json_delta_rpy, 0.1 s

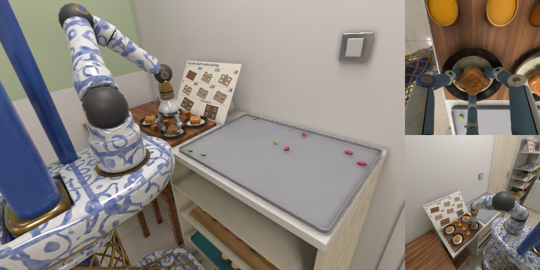R 361 197 43, 0 1 -100, 87 -49 -1, 51, tips 0 -33 146, 30 16 146, -28 16 146. Base. Camera -91 -594 460, 55 70 -46, 75 -65 -11

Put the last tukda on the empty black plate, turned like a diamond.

{"arm": {"grip": 0.35, "thumb": {"thumb_x": 0.0, "thumb_y": -1.5, "thumb_z": 0.5}, "index": {"index_x": 1.5, "index_y": 0.5, "index_z": 0.5}, "middle": {"middle_x": -1.0, "middle_y": 1.5, "middle_z": 0.5}}}
